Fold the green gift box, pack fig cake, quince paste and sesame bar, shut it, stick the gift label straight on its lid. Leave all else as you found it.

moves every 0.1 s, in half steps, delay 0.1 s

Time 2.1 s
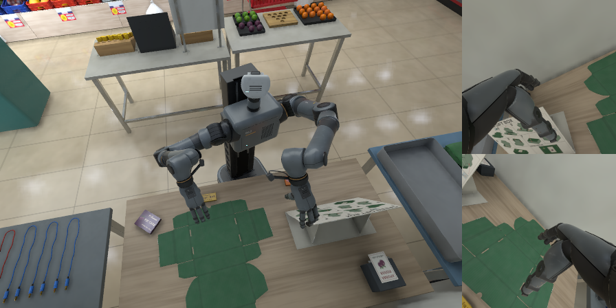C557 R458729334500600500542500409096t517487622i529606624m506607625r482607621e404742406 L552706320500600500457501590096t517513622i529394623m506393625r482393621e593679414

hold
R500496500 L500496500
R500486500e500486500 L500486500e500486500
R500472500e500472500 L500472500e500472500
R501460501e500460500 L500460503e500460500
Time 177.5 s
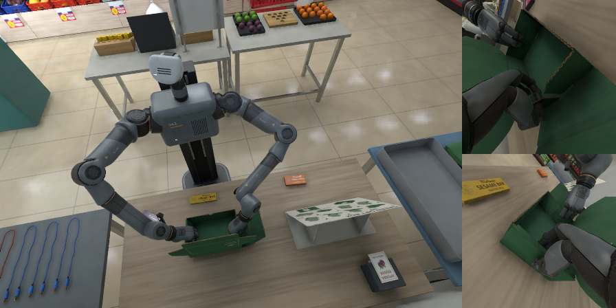C557 R437789316499600491598503521012t517535622i525564623m506563623r486543556e363679347 L499789318525589463595485529000t517464608i524449609m506455563r486457556e555708410

R494532494i500496499
R493534496t502514495m500494498 L504504496
R491536497506502503500
Rm500495499
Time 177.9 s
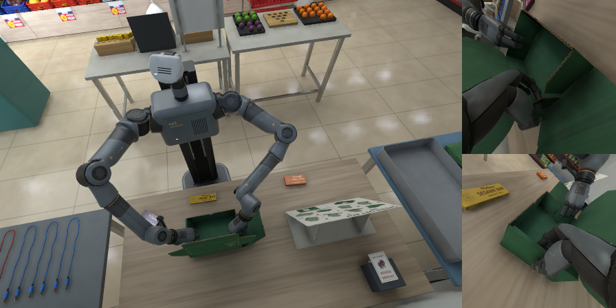C557 R437790316497600498597504522012t517533622i525563623m506562622r486543554e367679346 L499788318525589463595485529000t517464608i524449609m506455563r486457556e555708409

R490536496t502514496i500498500
hold
hold
R489534497498502496500t503523491i499493498m500491497r500500503
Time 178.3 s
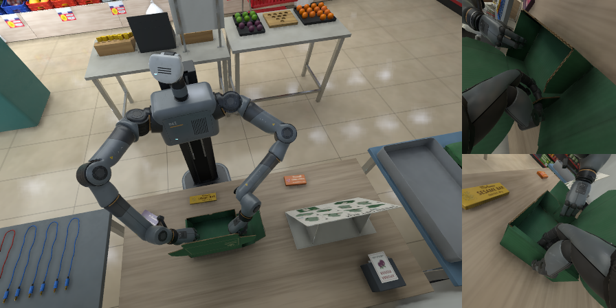C557 R437790316496600497597504522013t517533622i525563623m506562622r486543554e367679346 L499788318525589463595485529000t517464608i524449609m506455563r486457556e555708409

R489534500488500492500t504528488i499490497m500488496
R487532502484500490500t504530487i499488496m500487495
R489528503483502489500t503528488i499489496
R493520502491502486500t503524491i499491498m500489496 L503504494
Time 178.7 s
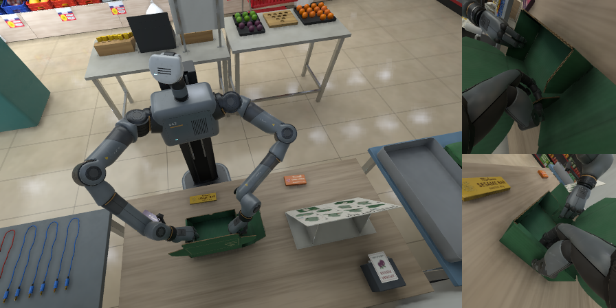C557 R437790316502599486597501522012t517534622i525563623m506562623r486543556e361681348 L499789318525589463595485529000t517464608i524449609m506455563r486457556e555708410

R499510501501498484500t502517494i500494498m500492497
R503500503505498483500t501506499i500498500m500497499
R507492504505498480500t501500500i500499500m500499499r500500499
R509486503505496477500t500499500i500500499m500500499
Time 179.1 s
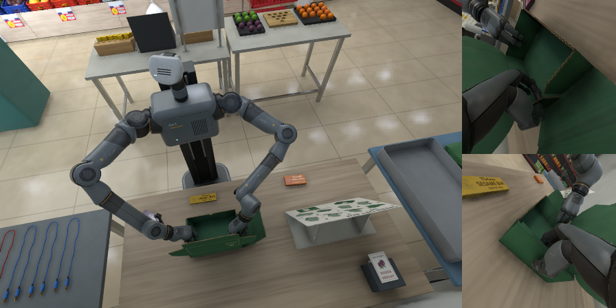C557 R437790316513598485597490523013t517533622i525564624m506563624r486543557e353686351 L499789317526590464595485529000t517465608i524450609m506455563r486457556e555708410

R507480501505496477500t500502499i500499499m500499499
R503482500505496474500t500503499i500500499m500501500
R500486500506494473500t500501499i500502500m500503500
R499488499505496474500t500493499i501510501m500510500r500499504
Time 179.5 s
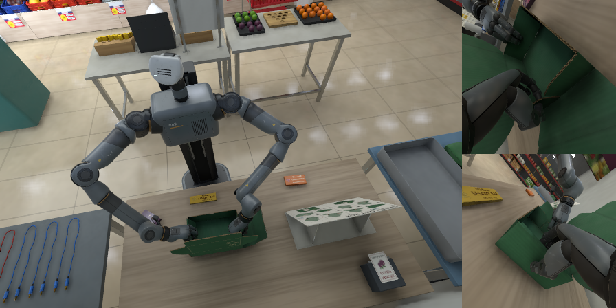C557 R439786317531595490593472525019t517528623i525565623m506564623r486543556e348692354 L500789317526590464594485529000t517465608i524450609m506455563r486457556e555708410

R499490499504496476500t500497499i501506501m500506500r500499505
R499492501504496479500t500492500i501511501m500508501r500498506
R499494501504496484500t499491501i501511501m500506501r500498506
R500498500503498491500t500491501i501509500
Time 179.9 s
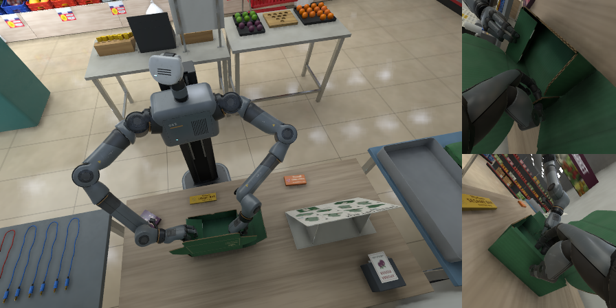C557 R439783317547588494586456527039t517519623i526577625m506573624r487541562e345698357 L500789317526590464594485529000t517465608i524450609m506455563r486457556e555708410

Rt500499501i500497500m500500501r500499504
R501504501499502507500t500502500i500496500m500498500r500500502
R501508501498504514500i499494500m500500499
R503510500496504518500i500499500m500499500
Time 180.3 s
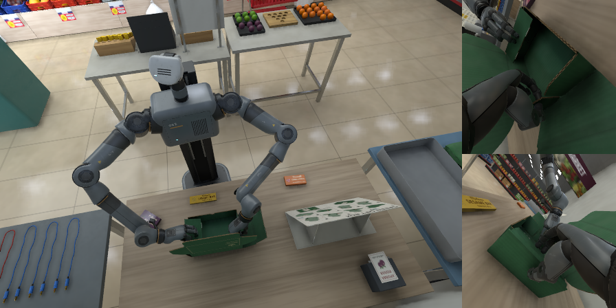C557 R439783317546589494586457527046t517515624i526579625m506576625r487540567e345698357 L500789317526590464594485529000t517465608i524450609m506455563r486457556e555708410

R501514499495504520500t501508499i500497499m500496499r500500499
R501516499495504523500r500500498
R501518499495504526500i500497500r500500498
R500520497496504527500m500496500r500500498 L500502500
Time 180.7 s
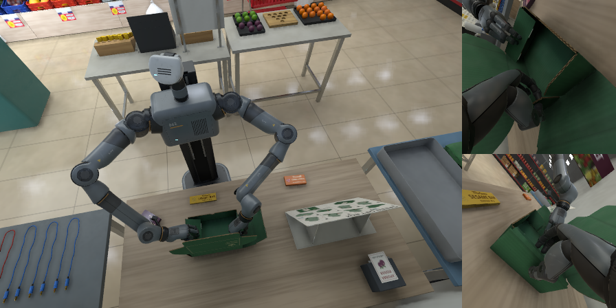C557 R440785317532594490592471526041t517519623i526578624m506575624r487540565e346694355 L500789317526589463594485529000t517465608i524450609m506455563r486457556e555708410

R500518497496506527500
R497512497493506524500t500503500i500497500m500496500
R496508499495504520500t500503500i500497500
R496508499498502517500t500503500i500497500m500497500
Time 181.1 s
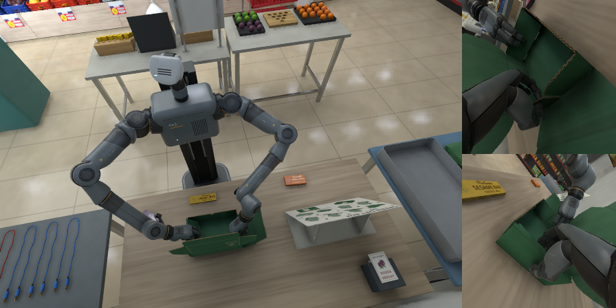C557 R439788317514598485597489523034t517523623i526576625m506572624r487540564e351688352 L500789317526590464594485529000t517465608i524450609m506455563r486457556e555708410

R496506499498502514500t500503500i500497500m500496500
R494504497497502509500i500497500
R491504497t500503500i500497500m500496500
R491504497501500496500i500497499m500496499
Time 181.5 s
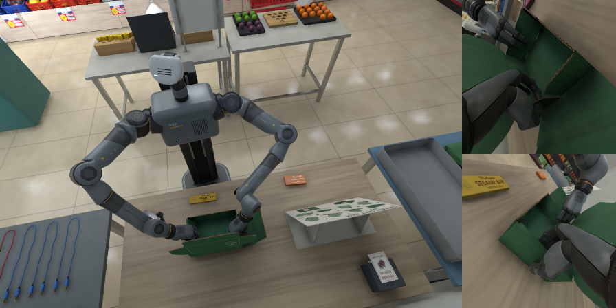C557 R438789316506598483598498522028t517527623i526573625m506570624r487540563e355683350 L500789317525590464595485529000t517465608i524450609m506455563r486457556e555708410

R490504496501498493500t500503500i500497500m500495499
R491506497503500497500i500497500m500495499
Rt500503500i500496500m500495499
R494506500503500494500t500505499i500495499m500494498r500500499
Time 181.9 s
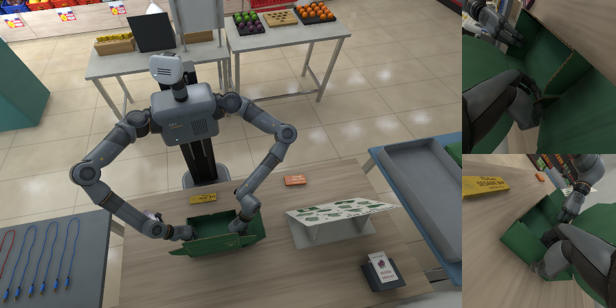C557 R437789316508598484597495522022t518530623i526570625m506568625r487541563e354685351 L499789317526590464595485529000t517465608i524450609m506455563r486457556e555708410

R493506499504498484500t500506498i500495499m500493498
R489504497505496477500t500506498i500495499m500493498
R486504498505496477500t500505499i500495499
R487504496505496477500t501505499m500493498r500500499
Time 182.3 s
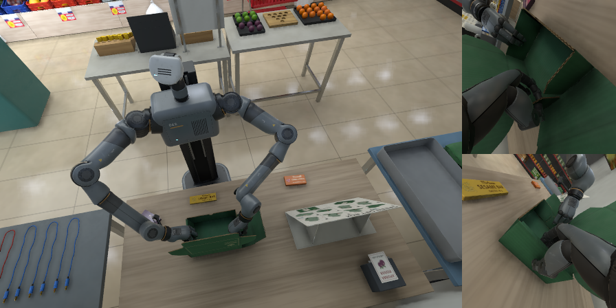C557 R436789316520597487596484525015t517534621i525567624m506565624r487541562e350690353 L499789317525590463595485529000t517464608i524449609m506455563r486457556e555708410

R489502497505498477500t501506499i500494499m500491498
R491502497504498482500t501507498i499493499m500490497
R493502496503498489500t501508498i499491498m500489496r500500499
R494502497503500494500t501509497m500488495
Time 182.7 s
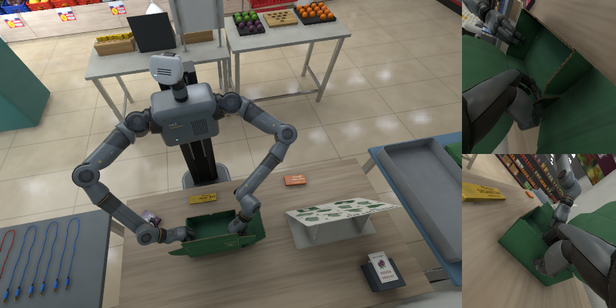C557 R436789316534594490592470526013t518536622i525567625m506565625r487541562e346696356 L499789317525590464595485529000t517464608i524449609m506455563r486457556e555708410

R496502499500502500500i499491497
R500502500498504514500t501510496i499490497r500500499
R501502501496506527500t501511496m500487494
R503504500494506533500t501512496i499490497
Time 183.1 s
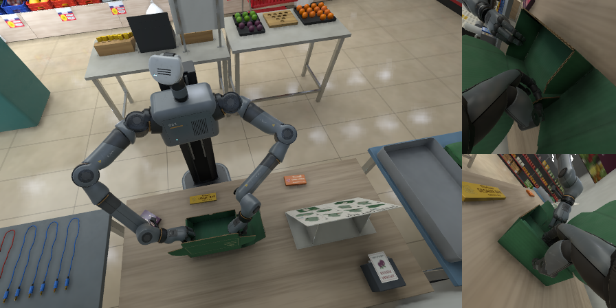C557 R436789316528595489594475525012t517536621i525566624m506564625r487541560e346696356 L499789317525590464595485529000t517465608i524449609m506455563r486457556e555708410

R503506500494506533500t502514495i499490497m500487494r500500499
R503506500494506530500
R500508500494506527500t502517494
R499508499498504517500t502519493i499491498
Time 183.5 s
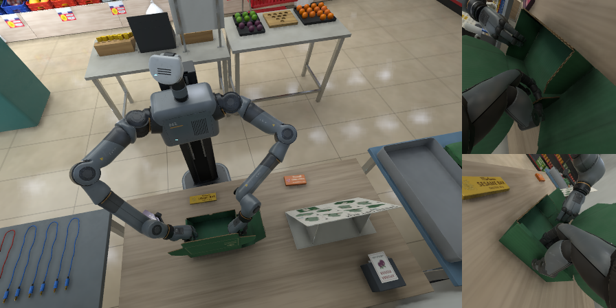C557 R437789316506598483598498522012t517535622i525564623m506563623r487541559e353685351 L499789317525590463595485529000t517464608i524449609m506455563r486457556e555708409

Rt503520492i499491498m500488496r500501499
R494508497500500503500t503522491m500487495
hold
R494510497500500500500t503524490i499490497
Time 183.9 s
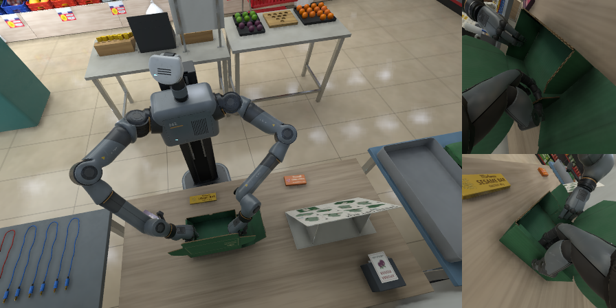C557 R437789316502598482598502521012t517534622i525564624m506562623r487542558e357681349 L499789317525590463595485529000t517464608i524449609m506455563r486457556e555708409

R494508497504498487500
R493508499507496476500t503525489i499489497m500486495r500500499
R490506499506494470500t504526488m500486494
R489504497506494467500t504526488i499488496m500485493e465554522
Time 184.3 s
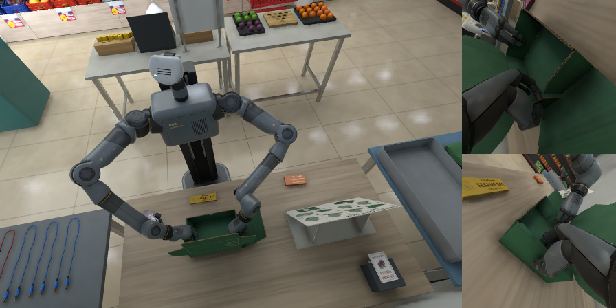C557 R437789316514598485597489523011t517535622i525564624m506562624r487542558e352687352 L499789317525590463595485529000t517465608i524449609m506455563r486457556e555708410

R490504496508494469500t504526488i499486495m500484492
R490502496506494470500
R489502497505496472500
R489502497505498474500
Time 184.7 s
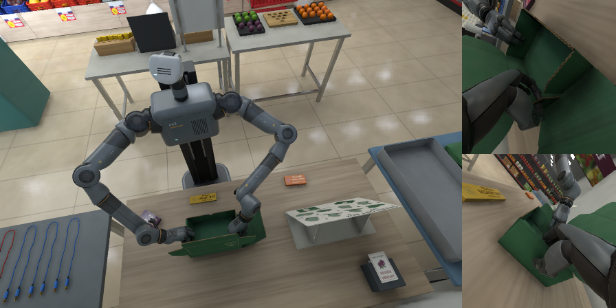C557 R436789316536593491591467527009t517537621i525564624m506563624r486543558e346696356 L499789317525590463595485529000t517465608i524449609m506455563r486457556e555707410

R491500497504500484500
R494500497t503523490m500483492r500500498
hold
R496500499503502500500
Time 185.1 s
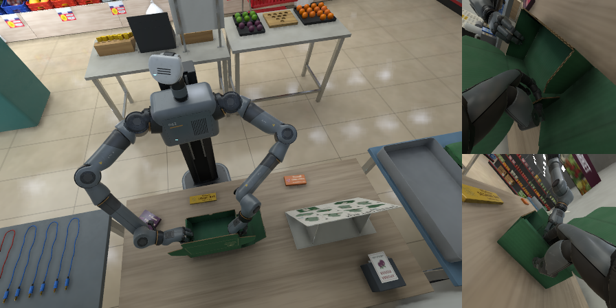C557 R435789316544590493587459527009t517538621i525564624m506563625r486543558e345701357 L499789317525590463595485529000t517464608i524449609m506455563r486457556e555707410

R500500500500502511500
R501500501498504523500
R504502501495506528500i499485495m500482491
R504504501495506531500
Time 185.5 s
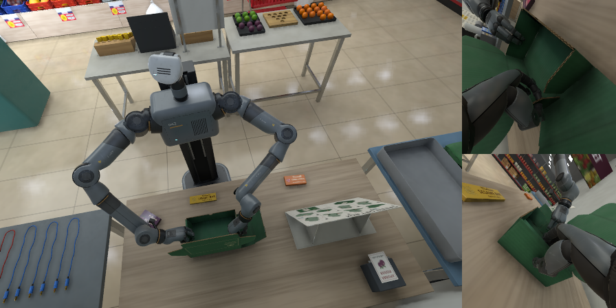C557 R435789316533594490592470526009t517538621i525564624m506563625r486543556e346697356 L499789317525590463595485529000t517465608i524449609m506455563r486457556e555707409

R504506501495506531500
R506506500495506531500
R504508501495506531500
R503510500496506527500t504525488i499488496m500485492
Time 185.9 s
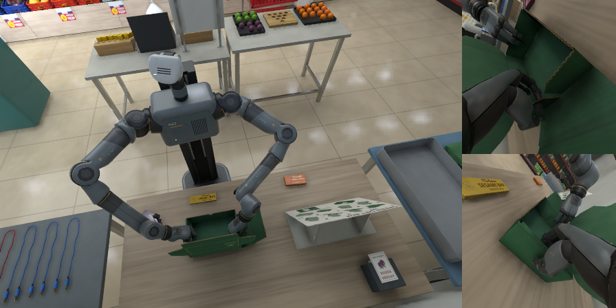C557 R436789316511598484597493523008t517536622i525562623m506561623r486543557e351688352 L499789317525589463595485529000t517465608i524449609m506455563r486457556e555707409

R499510499498504517500
Ri499490497m500486494
hold
hold
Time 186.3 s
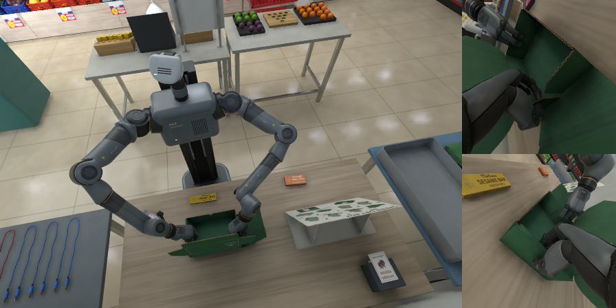C557 R436789316501598482598502521009t517535622i525561623m506560623r486543557e357681349 L499789317525590463595485529000t517465608i524449609m506455563r486457556e555707409

R497512497507500504500t504522490i499493498m500488495
R497518494517500505500t503519492i500494498m500490496
R496524493524500507500t503517493i500495499m500491497
R496528493528502508500t502516494m500492498
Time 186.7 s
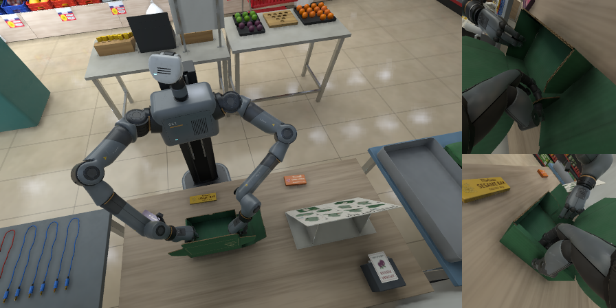C557 R437789316500599490598502522009t517535622i525561623m506560622r486543557e360681348 L499789318525589463595485529000t517465608i524449609m506455563r486457556e555707409

R496530496523502508500t502515495m500493498
R493534496t502515495i500496499
R493536496509500503500t502515495
R491538497t502515495m500495499
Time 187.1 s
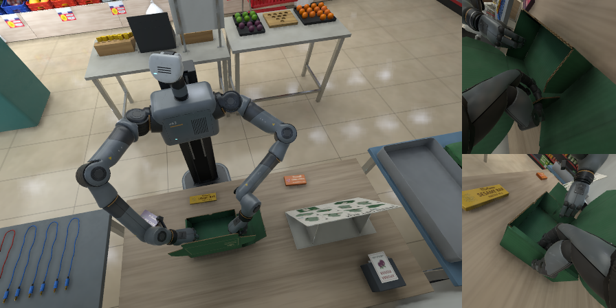C557 R437789316497600499597503522010t517533622i525560623m506559622r486543555e366680346 L499788318525589463595485529000t517464608i524449609m506455563r486457556e555708409

hold
Rt501514495i500498499
hold
hold
R490536496
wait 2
Rt501512496i500499500m500497499
R490538496t501510497
Rt501509498i500500501m500498500
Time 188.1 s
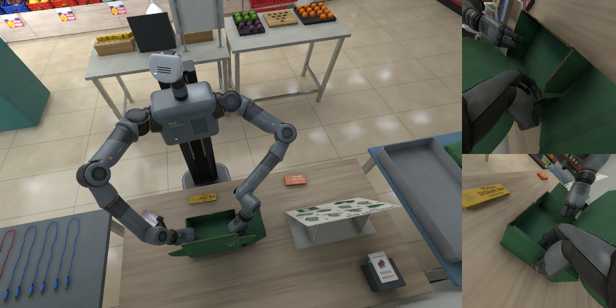C557 R437790316497600498597504523011t517532622i525560623m506559622r486543554e366680346 L499788318525589463595485529000t517464608i524449609m506455563r486457556e555708409

Rt501509498
Rt501508498i500501500
R490538496m500498500
R489538497510504501500
Rm500499500
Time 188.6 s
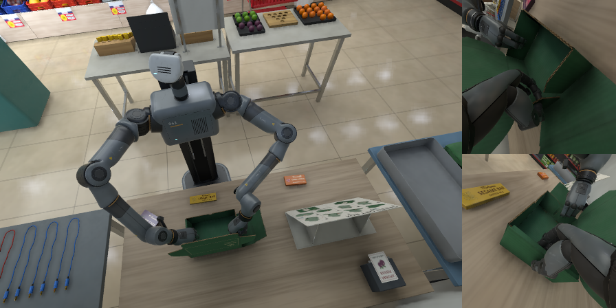C557 R437790316496600498597504523012t517531622i525561623m506559623r486542553e366681346 L499788318525589463595485529000t517464608i524449609m506455563r486457556e555708409

R487540496t500508498
hold
hold
hold
R487538499501504496500t501516495i500496499m500495498r500500505
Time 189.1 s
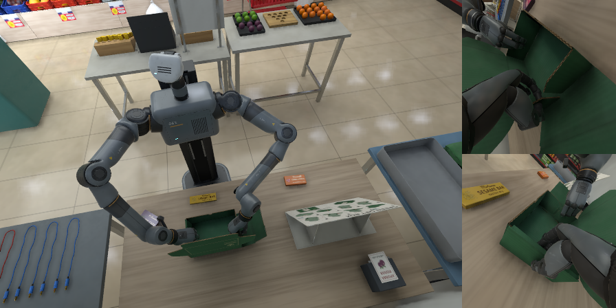C557 R437790316496600497597504523012t517531623i525562623m506559623r486542553e366680346 L499788318525589463595485529000t517464608i524449609m506455563r486457556e555708409

R486538500493504490500t503527489i499491497m500490495
R484536502488502489500t503530487i499489496m500488494r500500504
R486534506487502488500t502528489i499491497m500488495
R492524506495502485500t501522492i499494498m500491496r500500502 L504506496
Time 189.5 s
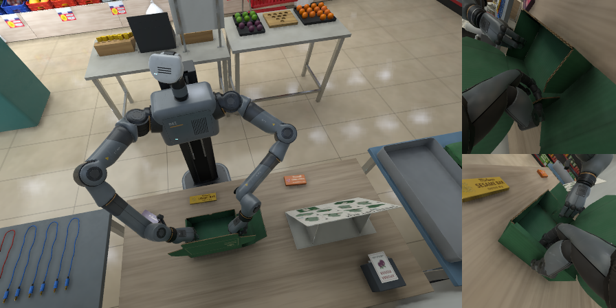C557 R437790315501599488598502522009t519533622i525560623m506559623r486543555e360682348 L499788318525589463595485529000t517464608i524449609m506455563r486457556e555707410

R496512504504500482500t500515495i500496499m500494497r500500501
R500502506508500480500t501505499i500498500m500497499 Lt505478485i499517488
R506494506507500479500t501501500i500499500m500499500
R509488505507498476500t501500499i500500499m500500499r500499499
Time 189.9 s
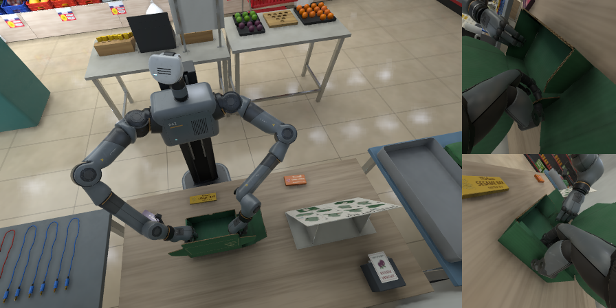C557 R437790316511598486597492523011t518532623i525561623m506559623r486544557e353687351 L499789317525590463595485529000t517465608i524450609m506455563r486457556e555707410

R507482504507496476500t500502499i500499499m500499499
R504482501506496473500t500502499m500500499
R501486499505496472500t500500499i500502500m500503500
R499488499505496474500t499494500i501511501m500513500r500499503
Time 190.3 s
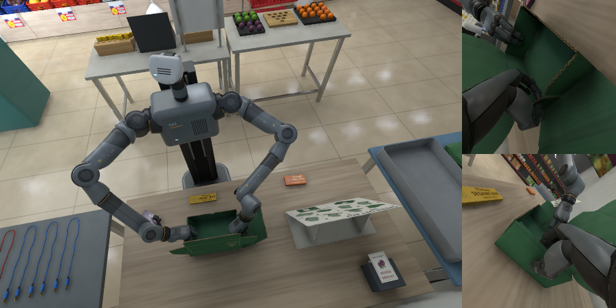C557 R439787317529595491594474524016t519528623i525561623m506560623r486543556e347694355 L500789317526590464594485529000t517465608i524450609m506455563r486457556e555707410

R497490500505496477500t499499500i501508501m500509501r500499505 L500502500
R497492500504496479500t498494500i501513501m500510501r500498506
R500494500502498483500t498492500i501514500m500507501r500498506
R500498500501498490500t498491500i501509500r500499505
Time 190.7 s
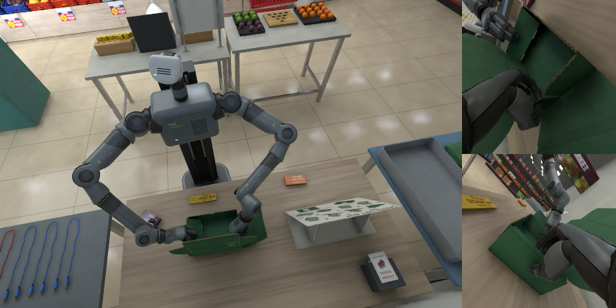C557 R439784317545589495587457525033t518522623i526573624m506571624r487541561e345699357 L500789317526590464594485529000t517464608i524450609m506455563r486457556e555707410

R500500500501500499500t499497500i500498500m500500501
R503506500499502507500t500502500m500498500r500500502
R503508500498502514500t500502500m500500499
R503510500496502518500t500502500i500501500m500499499
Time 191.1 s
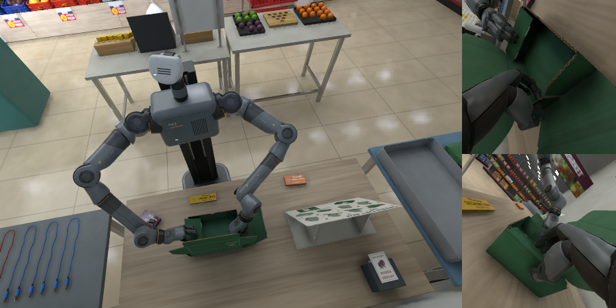C557 R439784317547588495586455525045t516515623i526578624m506575625r487540566e345700358 L500789317526590464594485529000t517464608i524450609m506455563r486457556e555707410

R503514500495504520500t501508499i500498500m500496499r500500499
R501516501495504523500
R500518500496504527500t501506500r500500498
R500520500496504527500m500496500
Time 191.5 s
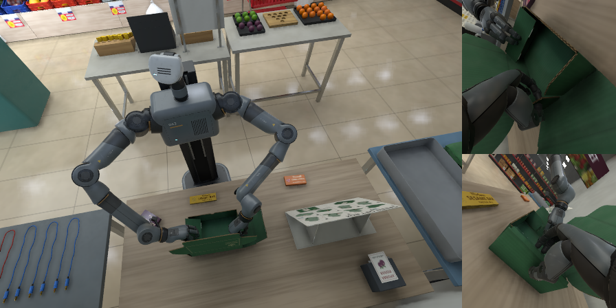C557 R440785317535593491592468525041t517519623i526578624m506575624r487540566e346696356 L500789317526589463594485529000t517464608i524449609m506455563r486457556e555707410

R499516499495504526500t500503500i500497500m500496500
R497510497495504523500t500503500i500496500m500496500 L499502499
R497508497495504520500t500503500m500496500r500500499
R496508499496504518500t500503500i500497500m500496500
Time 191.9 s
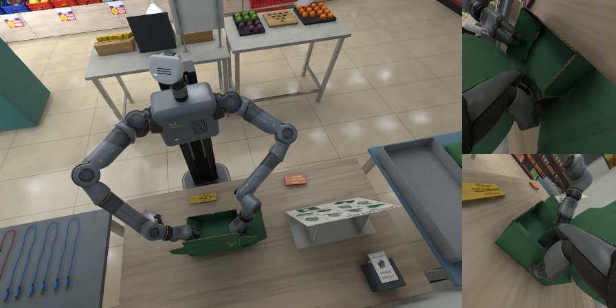C557 R439788317517598487596486523033t517524623i526575624m506571624r487540564e351689352 L500789317526590464594485529000t517464608i524450609m506455563r486457556e555707410

R496508499499502516500t500503500i500497500m500496500
R493508499t500503500i500497500m500496500
R491506497t500503500i500497500m500496500
R489506497501500496500t500503499i500497499m500496499
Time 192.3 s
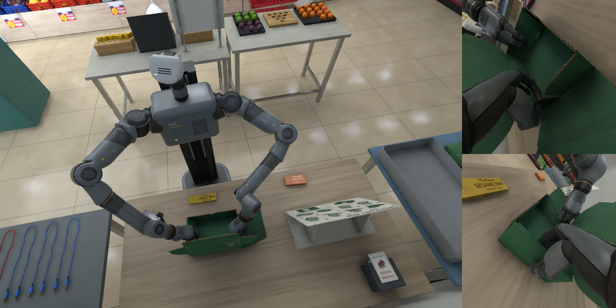C557 R438789317506599485598497522026t517527623i526571624m506568624r487541563e355684350 L500789317525590463594485529000t517464608i524449609m506455563r486457556e555708410

R487508496501500493500t500503499i500496499m500495499
Rt500504499m500495499
Ri500497500m500495499
R494508500503500494500t500504499i500497500m500495498r500500499
